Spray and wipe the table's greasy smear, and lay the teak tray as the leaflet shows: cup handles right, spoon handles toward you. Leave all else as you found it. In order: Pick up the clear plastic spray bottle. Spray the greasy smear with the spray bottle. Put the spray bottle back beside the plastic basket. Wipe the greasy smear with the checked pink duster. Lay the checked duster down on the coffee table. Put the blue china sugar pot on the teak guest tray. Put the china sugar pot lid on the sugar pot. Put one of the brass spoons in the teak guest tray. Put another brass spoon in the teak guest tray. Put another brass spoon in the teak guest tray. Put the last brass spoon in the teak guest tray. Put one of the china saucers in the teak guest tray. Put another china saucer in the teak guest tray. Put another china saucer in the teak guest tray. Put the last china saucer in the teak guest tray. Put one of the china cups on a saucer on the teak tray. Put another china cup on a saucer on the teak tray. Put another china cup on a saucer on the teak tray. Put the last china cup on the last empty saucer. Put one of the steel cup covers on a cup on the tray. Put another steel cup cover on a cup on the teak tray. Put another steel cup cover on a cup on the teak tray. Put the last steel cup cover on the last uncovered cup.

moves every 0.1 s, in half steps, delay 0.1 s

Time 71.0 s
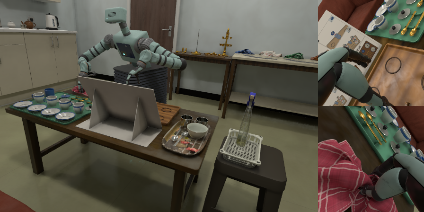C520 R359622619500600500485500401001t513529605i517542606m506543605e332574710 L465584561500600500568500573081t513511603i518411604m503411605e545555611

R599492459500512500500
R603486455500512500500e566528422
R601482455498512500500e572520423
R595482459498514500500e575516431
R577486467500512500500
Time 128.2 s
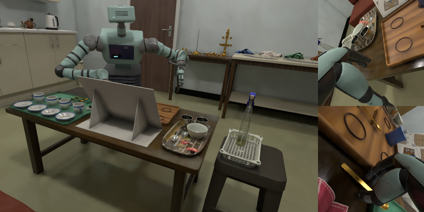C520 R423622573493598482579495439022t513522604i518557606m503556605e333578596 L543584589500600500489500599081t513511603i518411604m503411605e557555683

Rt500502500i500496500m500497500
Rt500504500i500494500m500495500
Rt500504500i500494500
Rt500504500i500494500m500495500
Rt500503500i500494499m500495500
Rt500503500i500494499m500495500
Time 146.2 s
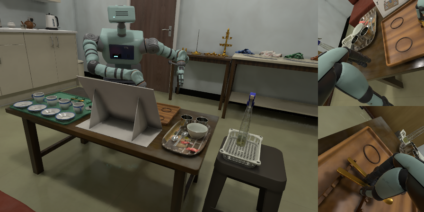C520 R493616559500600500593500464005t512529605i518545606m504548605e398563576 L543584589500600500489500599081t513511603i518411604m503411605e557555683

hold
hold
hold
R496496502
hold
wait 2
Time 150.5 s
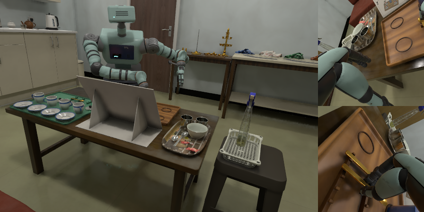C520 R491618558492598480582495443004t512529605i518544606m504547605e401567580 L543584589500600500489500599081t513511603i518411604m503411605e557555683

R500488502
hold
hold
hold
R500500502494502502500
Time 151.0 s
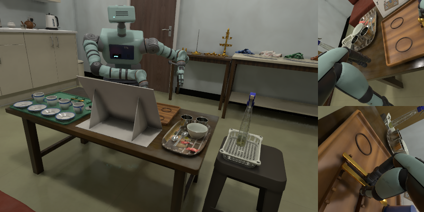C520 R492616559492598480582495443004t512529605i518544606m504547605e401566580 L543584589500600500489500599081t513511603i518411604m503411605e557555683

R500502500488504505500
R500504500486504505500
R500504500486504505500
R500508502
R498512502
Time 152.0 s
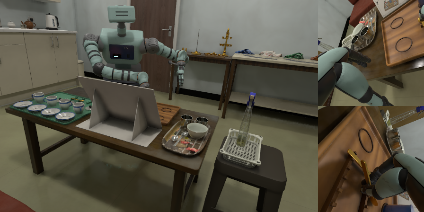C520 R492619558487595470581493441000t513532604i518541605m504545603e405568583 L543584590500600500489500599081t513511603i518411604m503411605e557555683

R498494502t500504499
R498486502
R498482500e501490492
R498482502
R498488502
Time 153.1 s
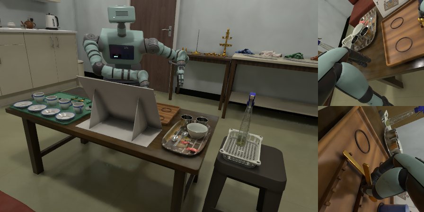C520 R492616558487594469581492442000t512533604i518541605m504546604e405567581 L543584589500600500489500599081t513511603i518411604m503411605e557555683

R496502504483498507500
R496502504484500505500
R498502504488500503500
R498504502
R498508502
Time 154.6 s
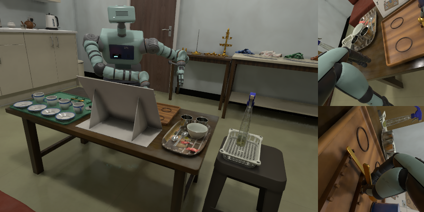C520 R491616558483588457582488444000t512533604i518541605m504546604e406568583 L543584589500600500489500599081t513511603i518411604m503411605e557555683

hold
hold
R500498500498496502500
R500502500496492502500
R500504500496492500500
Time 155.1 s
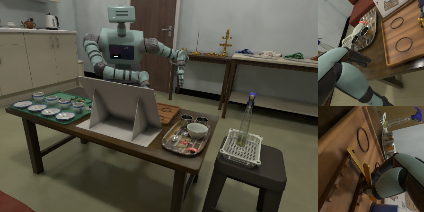C520 R491616558483588455583489445000t512533604i518541605m504546604e406568583 L543584589500600500489500599081t513511603i518411604m503411605e557555683

R500506500498494500500e502492496
R500508500
R500508500500498500500
hold
R498498502
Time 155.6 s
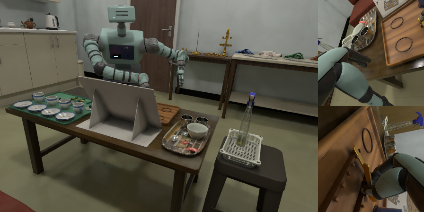C520 R492619558484587453585488449000t512533604i518541605m504546604e406567583 L543584589500600500489500599081t513511603i518411604m503411605e557555683

hold
hold
R498500504494502502500
R500502506488502503500
R501502508484502505500
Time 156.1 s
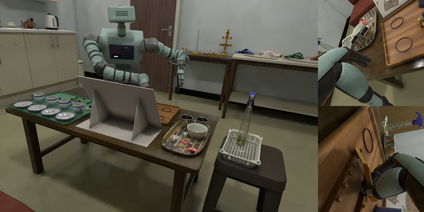C520 R492619558483585451585487449000t512533604i518541605m504546604e406567583 L543584589500600500489500599081t513511603i518411604m503411605e557555683

R501502508480504505500m500500501
R500502506484502505500
R500502504492502503500
R500502504m500499500
hold
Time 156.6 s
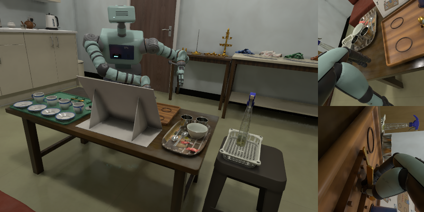C520 R492621559479578441584484449000t512533604i518541605m504547605e410569587 L543584589500600500489500599081t513511603i518411604m503411605e557555683

hold
Rt500502500
Rt501500500i500501500m500501500
Rt500499500
Rt500498500i500502501m500502500
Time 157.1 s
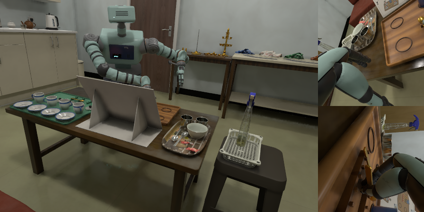C520 R492621559479578441584484449000t512532605i517541605m504547605e410570588 L543584589500600500489500599081t513511603i518411604m503411605e557555683

Rt500498500i500503501m500503500
Rt500497500i500505501m500504500
Rt500492500i500516500m500508500
Rt501491500i500519500m500507500
Rt501492500i500520498
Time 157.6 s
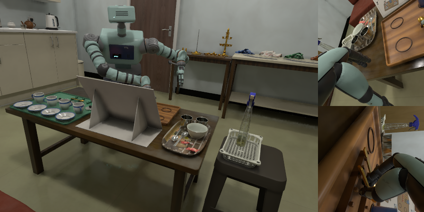C520 R492621559479578441584484449012t512526605i517548606m504553605e410570588 L543584590500600500489500599081t513511603i518411604m503411605e557555683

Rt501493500i500508499
Rt502494500i501504500
hold
Rt502496500i501502501
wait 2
Rt502498501
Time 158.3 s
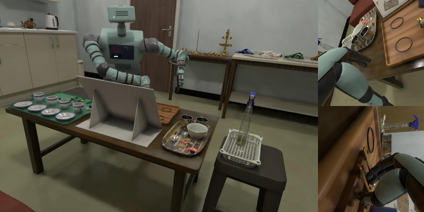C520 R492620559479578441584484449025t512519604i517557605m504556605e410570587 L543584590500600500489500599081t513511603i518411604m503411605e557555683

Ri501502502
Rt503499501
Ri502501501
R498500500t503500500
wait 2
R498492502t501502500i500497500m500497500e501490492
R498484502504498500500t500505500i500496499e499482486
R498484500508496499500e493484483
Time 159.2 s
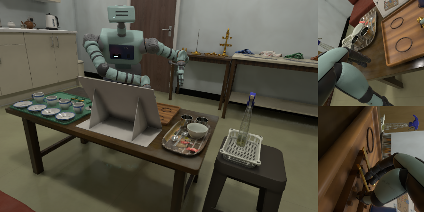C520 R492620559479578441584484449024t514520604i519557606m504556605e410569587 L543584589500600500489500599081t513511603i518411604m503411605e557555683

R498488502514494495500t499502500e489488485
R498494504523492494500t500501500i499498500m500499500e483486481
R498494502528492494500t500501500i499500500e484476475
R498494502530490494500t500502500i500499500m500499500
R496494504532488494500t500503500
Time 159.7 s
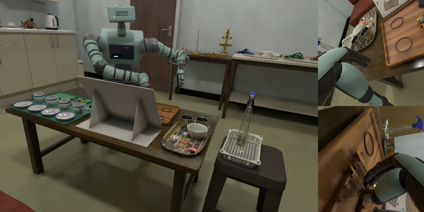C520 R492618560485588454587489452017t513524604i518552605m504553605e406564581 L543584590500600500489500599081t513511603i518411604m503411605e557555683

R498492504533490492500t500501500i500501500m500501500
R498494502533490492500m500501500
R498494502533488492500e483484483
R498494502533490492500
R496494502527492492500
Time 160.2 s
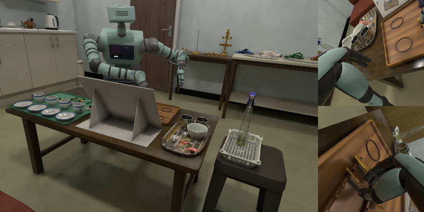C520 R492618561495598482591497459016t513525604i518553605m504554605e400560576 L543584589500600500489500599081t513511603i518411604m503411605e557555683

R498496502523492494500
R498500500514494497500
R498502502508498499500
hold
hold
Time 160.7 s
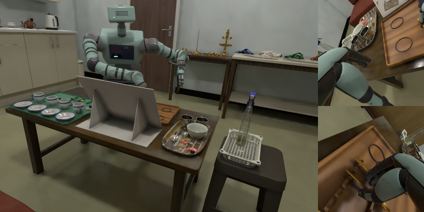C520 R492618562500600499593500464016t513525604i518553605m504554605e398560574 L543584589500600500489500599081t513511603i518411604m503411605e557555683

hold
R500494500
R502494500
R502494500
R502496500
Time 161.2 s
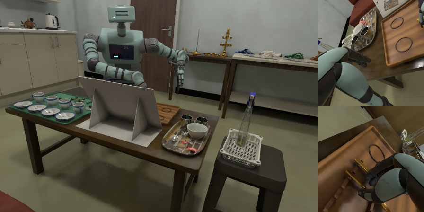C520 R493618562500600500593500464016t513525604i518553605m504554605e398559574 L543584589500600500489500599081t513511603i518411604m503411605e557555683

R502498500
R502498500
R502498500
hold
hold
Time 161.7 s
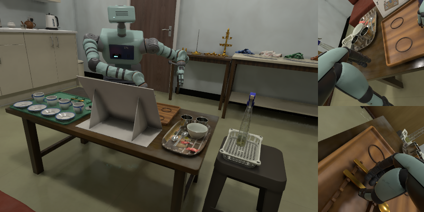C520 R494618561500600500593500464016t513525604i518553605m504554605e400559575 L543584589500600500489500599081t513511603i518411604m503411605e557555683

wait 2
R496492504
R494486504
R494482502
R496476502
R496472504
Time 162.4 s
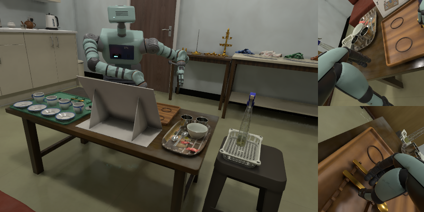C520 R493616562500600499593500464016t513525604i518554605m504554605e399559574 L543584589500600500489500599081t513511603i518411604m503411605e557555683

R496480504
R498490502
hold
hold
Rt500497500i500503500m500503500
hold
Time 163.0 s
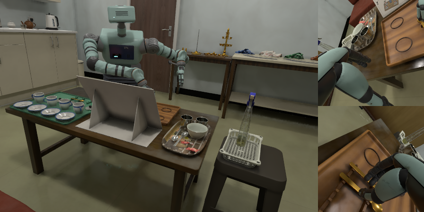C520 R493613562500600500593500464016t513525604i518554605m504554605e398557573 L543584589500600500489500599081t513511603i518411604m503411605e557555683

hold
hold
R498494502
R496480502500498500500
R490468501500496500500
R470472504500490500500
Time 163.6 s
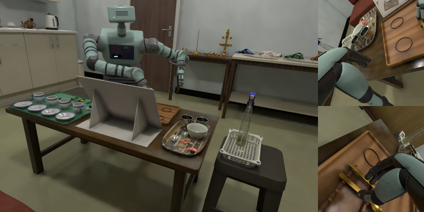C520 R493611562500600500593500464022t513522604i518556605m504557605e398556573 L543584589500600500489500599081t513511603i518411604m503411605e557555683

R449484506500484500500e449490480
R423492507502474500500e425492477
R403496507502466500500e407492479
R393498508500464500500
R389498508500462500500
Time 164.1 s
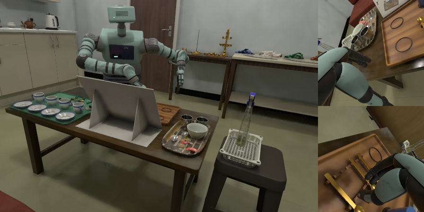C520 R477608563500600499599500483022t513522604i518556605m504557605e381553567 L543584589500600500489500599081t513511603i518411604m503411605e557555683

R389500510502462502500
R389498510502462502500
R387498508502462502500
R387498508502462502500
R389498508502462502500
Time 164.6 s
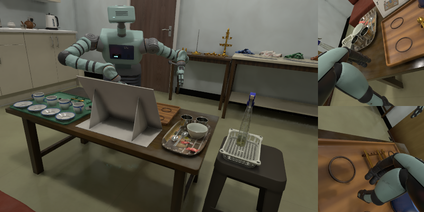C520 R447608565501600499598500518022t513522604i518556605m504557605e353550568 L543584589500600500489500599081t513511603i518411604m503411605e557555684

R389498508502460500500
R389500508502460500500
R389500510502462502500
R389498510502462502500
R387498508502462502500
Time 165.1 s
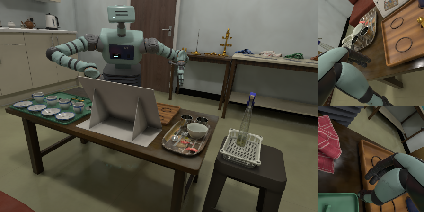C520 R417608568501600499586500551022t513522604i518556605m504557605e331546577 L543584589500600500489500599081t513511603i518411604m503411605e556555684

R387498508502462502500
R389500508502460502500
R389498508502460502500
R391498508500462502500e468470528
R399500507500466502500
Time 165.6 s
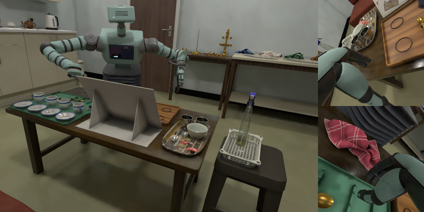C520 R387608570501600500562500578022t513522604i518556605m504557605e317540588 L543584589500600500489500599081t513511603i518411604m503411605e557555683

R411498506502470502500
R433498505502478502500
R458498505500486500500
R478498502500492500500
hold
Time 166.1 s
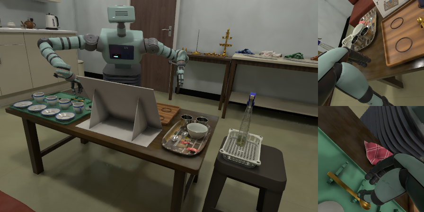C520 R366608571501600500542500591022t513522604i518556605m504557605e311534594 L543584589500600500489500599081t513511603i518411604m503411605e557555683

hold
hold
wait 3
R502498502
hold
hold
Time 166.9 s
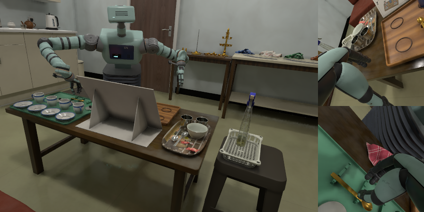C520 R366608571500600500541500591022t513522604i518556605m504557605e311534594 L543584589500600500489500599081t513511603i518411604m503411605e557555683

hold
R500516500504500498500
R500534500508500499500
R500542500506500498500
R500540502502500498500
R500530502
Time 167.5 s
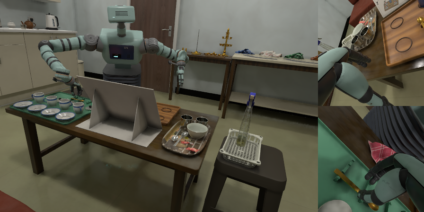C520 R366615571502600504540495591022t513522604i518556605m504557605e313539593 L543584589500600500489500599081t513511603i518411604m503411605e557555683

R498520502500500500500
R500510502
hold
hold
hold
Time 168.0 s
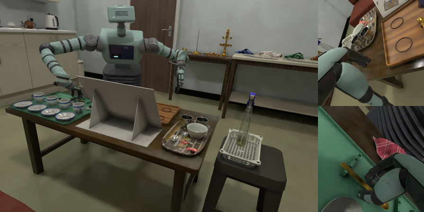C520 R366620571502600505540495591022t513522604i518556605m504557605e314542592 L543584589500600500489500599081t513511603i518411604m503411605e557555683

hold
R500496500
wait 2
R498496502t500503500i500498500m500497500
Rt500506500i500496500m500495500
Ri500496500m500495500
Rt500505500i500496500m500495500
Rt500504500i500496500m500495500
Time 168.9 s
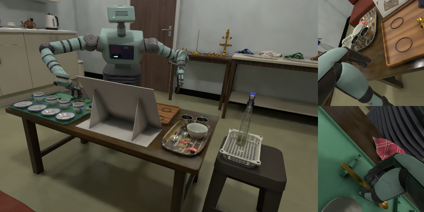C520 R366620571502600505540495591014t513527604i518553605m504552605e314542592 L543584589500600500489500599081t513511603i518411604m503411605e557555683

Rt500504500i500496500m500495500
Rt500504500i500495500m500494500
Rt500499500i500495500m500500499
Rt500502499i500498500m500498499
Rt500505498
